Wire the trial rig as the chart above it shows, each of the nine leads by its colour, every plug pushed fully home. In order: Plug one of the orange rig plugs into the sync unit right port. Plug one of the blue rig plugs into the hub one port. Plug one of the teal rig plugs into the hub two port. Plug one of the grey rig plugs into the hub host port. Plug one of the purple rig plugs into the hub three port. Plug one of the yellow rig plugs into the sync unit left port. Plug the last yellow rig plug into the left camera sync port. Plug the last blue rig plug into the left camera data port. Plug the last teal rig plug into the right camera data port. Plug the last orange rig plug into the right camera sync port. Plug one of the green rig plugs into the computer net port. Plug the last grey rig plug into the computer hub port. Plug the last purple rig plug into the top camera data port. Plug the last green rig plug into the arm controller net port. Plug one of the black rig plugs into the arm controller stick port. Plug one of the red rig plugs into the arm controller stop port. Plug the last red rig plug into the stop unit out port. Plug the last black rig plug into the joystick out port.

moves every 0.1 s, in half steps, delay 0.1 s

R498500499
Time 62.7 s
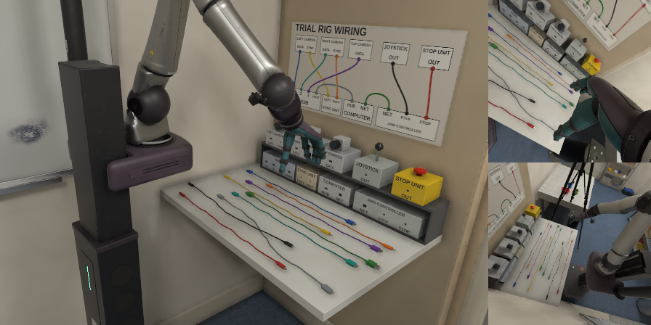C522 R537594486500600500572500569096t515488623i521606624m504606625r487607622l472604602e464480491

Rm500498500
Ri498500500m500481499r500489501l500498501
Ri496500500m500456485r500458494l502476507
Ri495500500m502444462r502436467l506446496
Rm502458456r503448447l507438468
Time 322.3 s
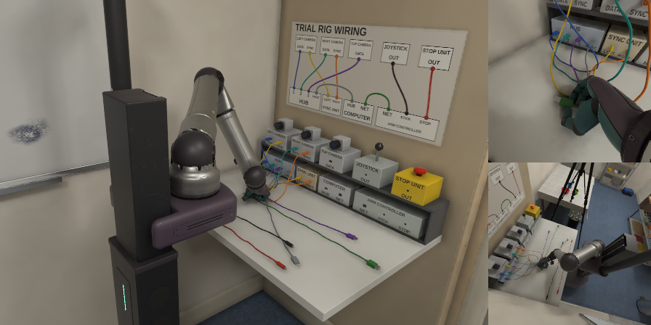C522 R509674590462586535567500574006t518532606i518561607m506544574r490541566l479539559e471556565

Rm500500497r500500497
Rt501505498i501494498m500500497r500500497l501500498
Rm500500497l500500498
Rm500500497r500500497l500500498
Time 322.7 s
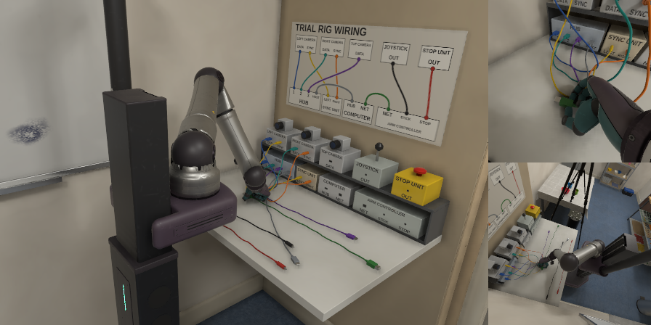C522 R509674590462586535567500574004t518533606i518561607m506544569r490540562l479539556e471556565

hold
Rt500505498i501493497m500500497r500501497l500501498
hold
Rm500500497r500501498l500501498
hold
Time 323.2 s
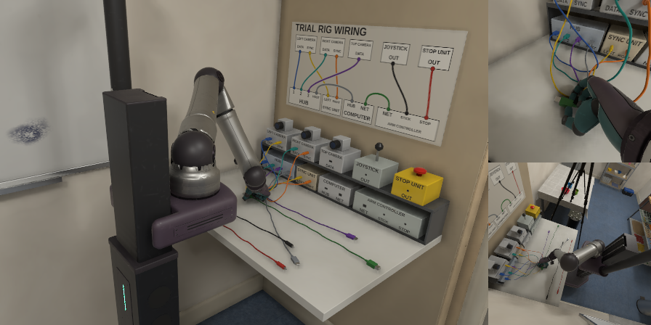C522 R509674590462586535568500574004t518533606i519561607m506544565r490541558l479540553e471556565

Rm500501498r499501498l500501498
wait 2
R501490494t501511495i502488494m500500501r500501501l500500501
R502478492t502519490i503481489m500500502
R507462487t503523486i505478485m500500501e494468487
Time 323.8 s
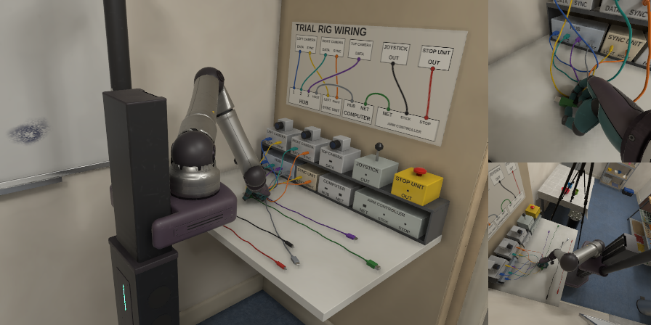C522 R509674590462586535567500574005t518533606i519561608m506545563r490542556l478541551e471556565

R509446485t502520489i503481488m500501499r500501499l500500499
R514422482t501516492i502484491m500501498r500501498l500501498
R517402477t501511495i502488494m500501498e497412451
R524382470500502500500m500500499e497394434
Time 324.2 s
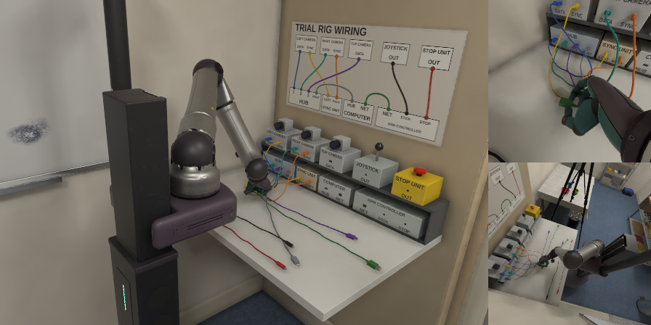C522 R510665588462586535567500574005t517533606i520560608m506545563r490543556l478542551e470549562

R529374465500506500500e493386419
R539386459500518500500e492396417
R547408456500530500500t502513493i503487492l501500501
R551440457500542500500t501512494i502489493m500500501
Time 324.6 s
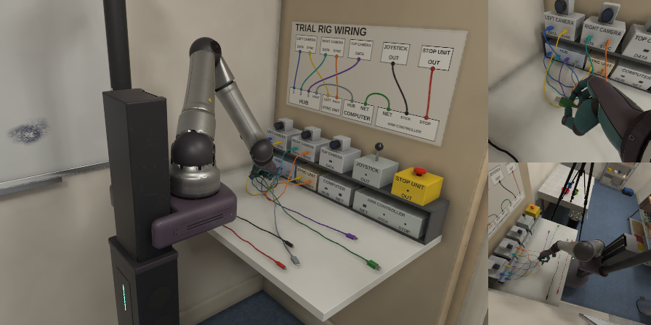C522 R515646583464586537571500570005t518533607i518560608m506545562r490543555l478542550e469532551

R552468461500548500500
R550490463500550500500
R550502465500552500500e480506506
R550506465500552500500e477514514
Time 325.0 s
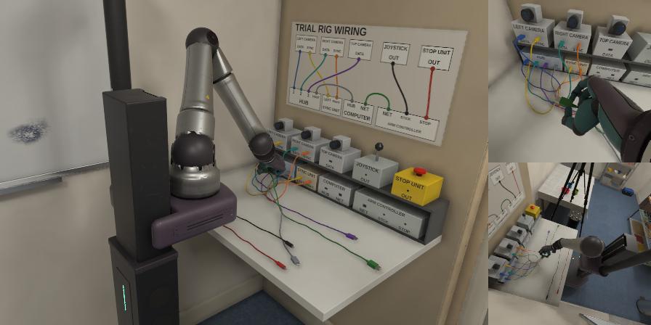C522 R524641577474586544587500550005t518533606i518560608m506545563r490544555l478542551e468525544

R549508467500552500500
R547506467500552498500
R547508467500552498500i503487493
R547506468500552498500
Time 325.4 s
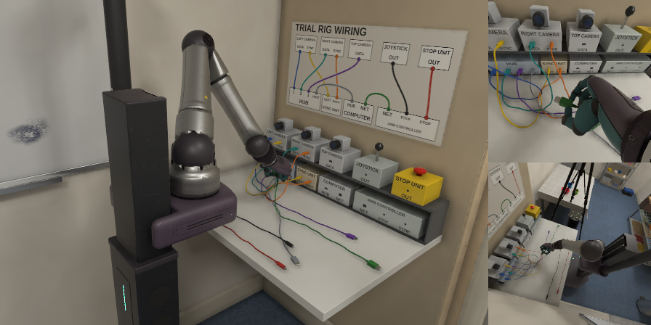C522 R532642573488586550597500523005t518533606i518560608m506545563r490544555l478542551e464527546

R547508468500552500500t501515492i503485491
R549508469500550500500t501511494i501489493
R549508469500552500500
R549506469500552500500e471534525
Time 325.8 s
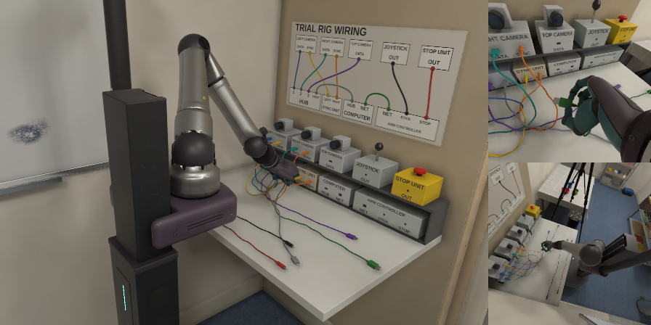C522 R541644568502586551600500495005t518533606i520560608m506545563r490544555l478542551e461530548

R547506470500552500500e468536526
R547506470500552500500e472540527
R549506471500552498500e479540526
R549508471500552498500e482544527
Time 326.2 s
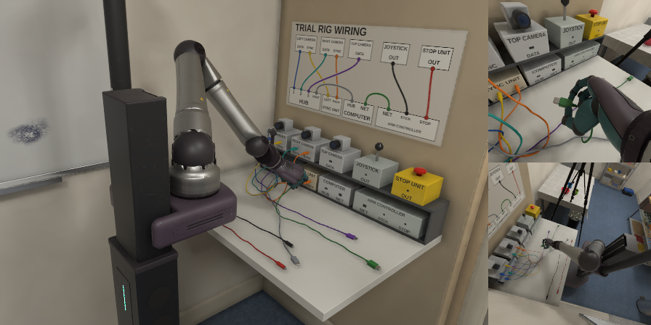C522 R549645563516586549594500467005t518533606i520560608m506545563r490544555l478542551e457535552

R549508471500552500500e486546528
R550508473500550500500
R554508476500550500500
R562514484500550500500
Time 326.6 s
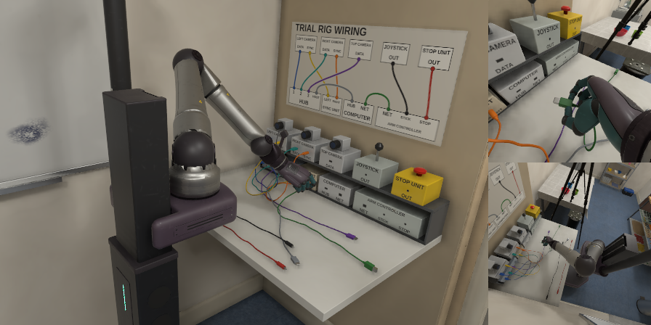C522 R557647559529586542582500442005t518533606i520560608m506545563r490544555l478542551e455541556

R576520497500550500500
R589534524500538500500
R596544549
R594556563t503514493i501487492
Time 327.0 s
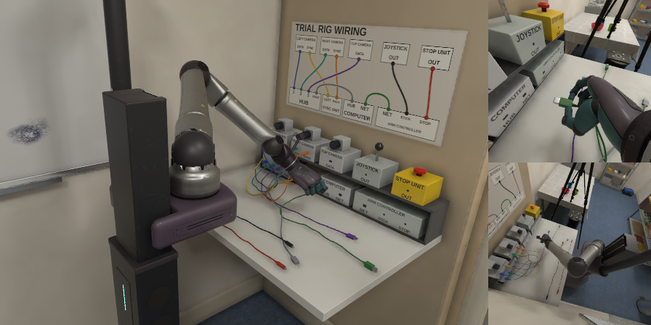C522 R570650559539586534565500424005t518533606i520560608m506545563r490544555l478542551e460551562

R585560564t502513493
R569556552t502514493
R553548541t502516491i500484490
R539536530t502518490i500482489
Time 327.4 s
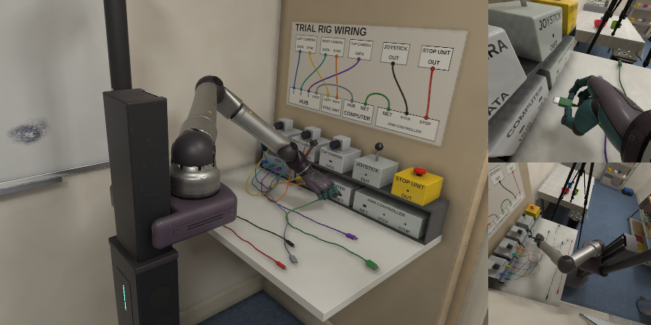C522 R583660569540586532563500423005t519533606i521560608m506545563r490544555l478542551e471563568

R530526522t502515493i500486492m500500499l500500499
R518516514t502511495i500489494
hold
Ri498489493
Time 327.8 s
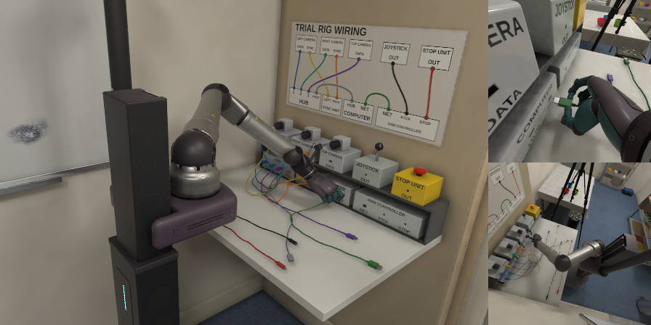C522 R588664573540586532563500423005t519533606i521560609m506545562r490544555l478542550e476570569

hold
R500498498
hold
hold
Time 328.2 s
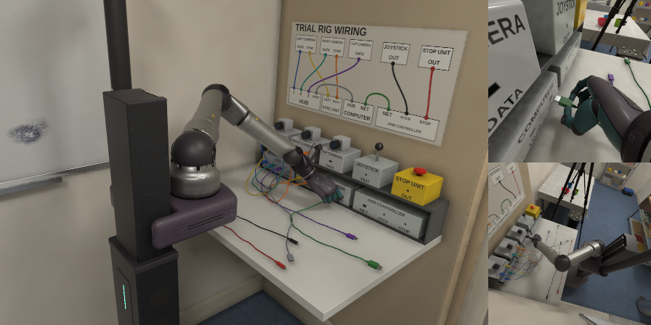C522 R588664573540586533563500423005t520533607i519560608m506545562r490543555l478542550e476570569

hold
hold
hold
hold
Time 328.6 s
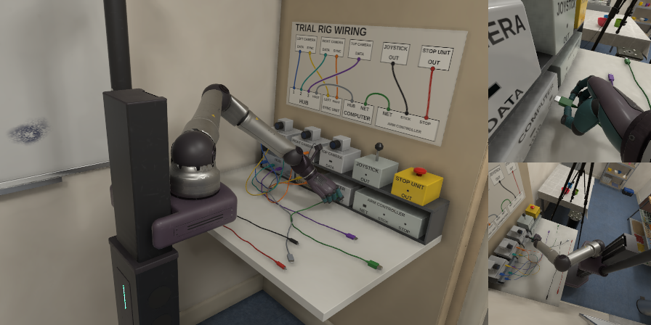C522 R588664573540586533563500423005t520533606i519560608m506545562r490543555l478542550e476570569

R504500499497494506500
R508500502494488509500
R510500502494488509500
R510500502
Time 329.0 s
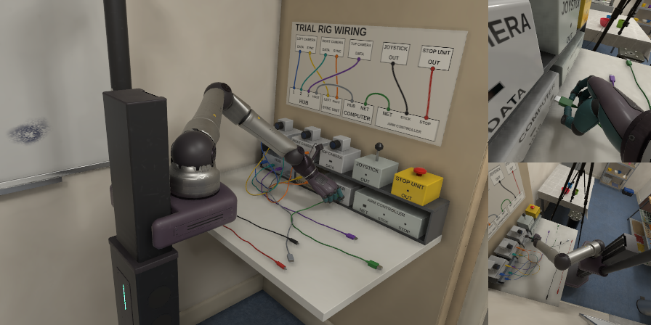C522 R589664574536587532566500425005t520533606i519560608m506545562r490543555l478542550e478569569

R507500504
R507498504
R507498504
R506498503
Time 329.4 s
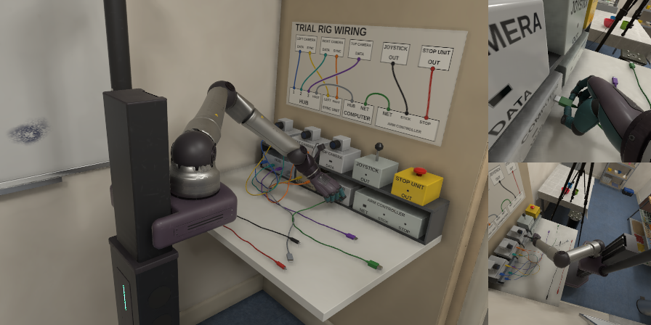C522 R590665574534588532568501426005t520533606i519560608m506545562r490543555l478542550e481567568

hold
hold
R502498500t501514493i502487493m500500501l500500501
Rt501517491i503485491
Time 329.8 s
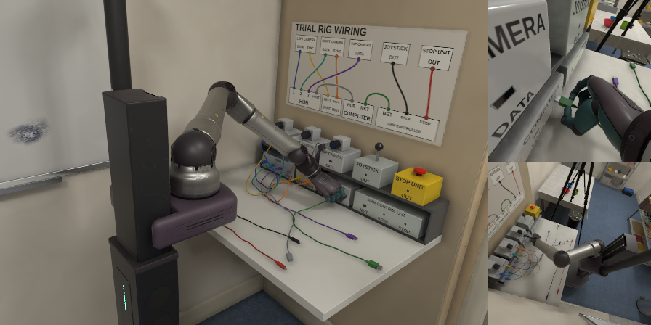C522 R590665575534588532568501426005t519533607i519560608m506545562r490543555l478542550e482568568

Rt501519489i503483489
Rt502521487i504481487
Rt502523485i505479485
Rt502524485i505478485
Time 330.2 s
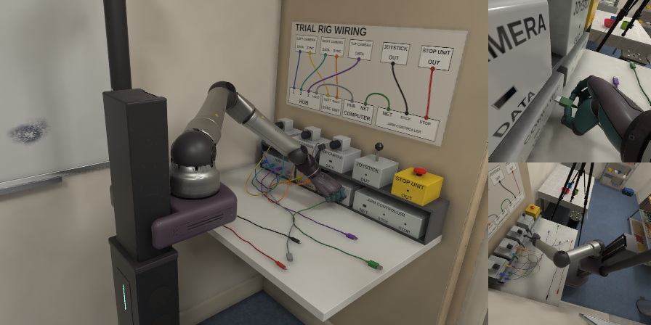C522 R590665575534588532568501426005t519533606i518560608m506545563r490544555l478542551e482568568

hold
hold
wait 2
R504498499500492500500
R508498500500486500500
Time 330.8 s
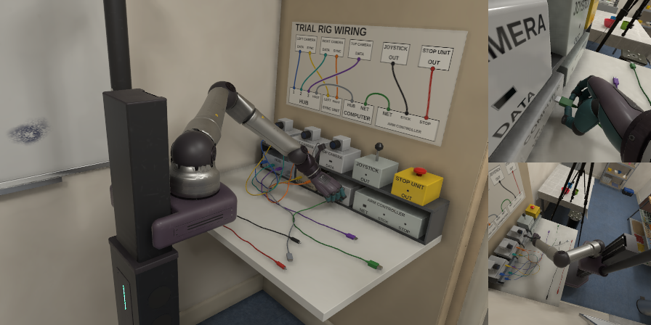C522 R590665575534588532568501426004t519533607i518560608m506545563r490544555l478542551e482568568

R510498502
R507498504502494498500
R504498509502512498500
R501498515502526498500
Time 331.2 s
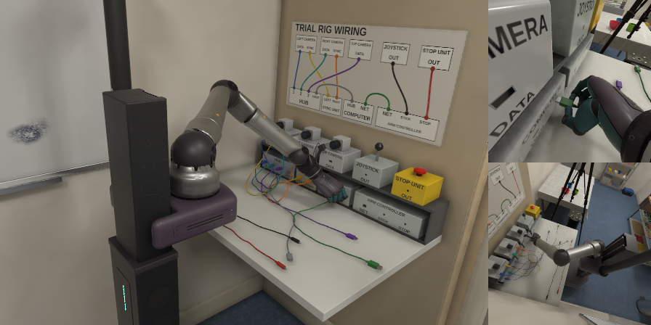C522 R591665575533588534571500430004t518534606i518560608m506545563r490544555l478542551e483566567

R500498518502526498500
R501498515502514498500
R506498511502498498500
R511498508502488498500
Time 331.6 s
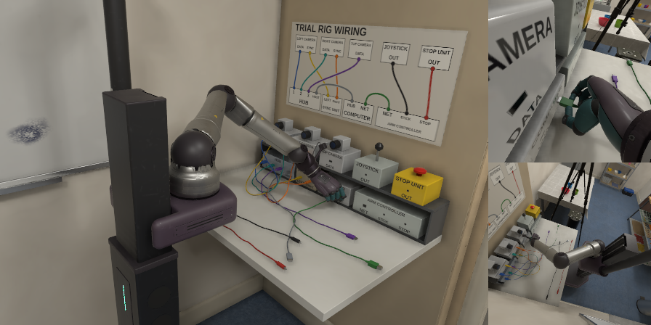C522 R591665576537588530563500422004t517534606i518560608m506545563r490544555l478542551e481571569

R511498508502486498500
R509498508
hold
hold
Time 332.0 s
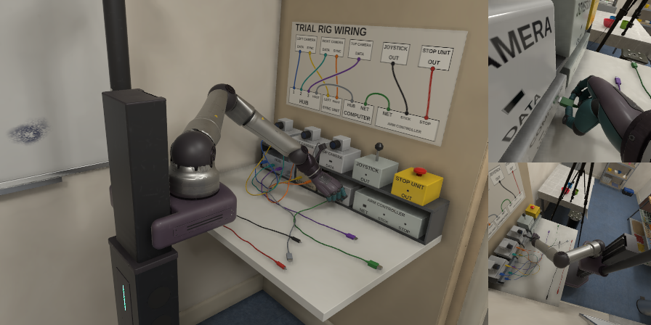C522 R592665576536587533567500426004t517534606i518560608m506545563r490544555l478542551e482570568

hold
R509498508500490500500
R511498506500484500500
R513498509
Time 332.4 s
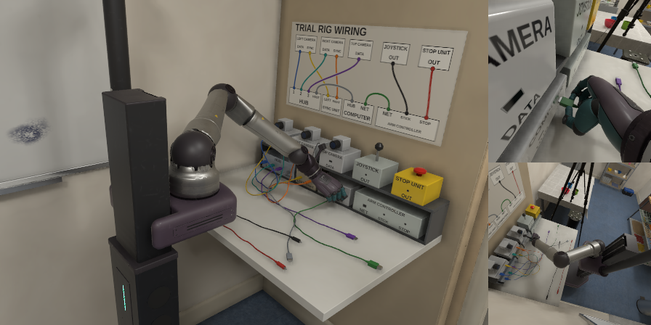C522 R592665576535587533568500427004t517534606i518560608m506545563r490544555l478542551e482570568

R512498511502492500500
R509498516502510500500
R504498519502524500500
R504498521502524500500
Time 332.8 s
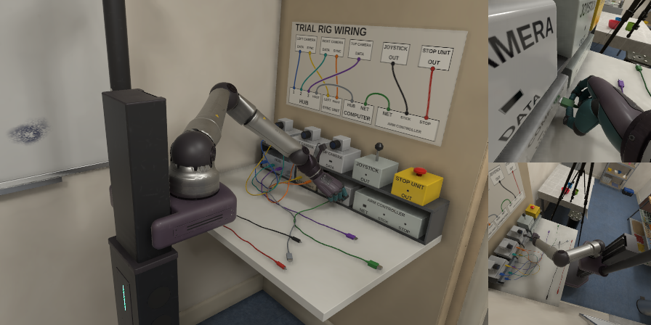C522 R593665576535587534569500428004t515534606i518560608m506545563r490544555l478542551e483569568

hold
R508500512500498500500
R507498505500486500500
hold
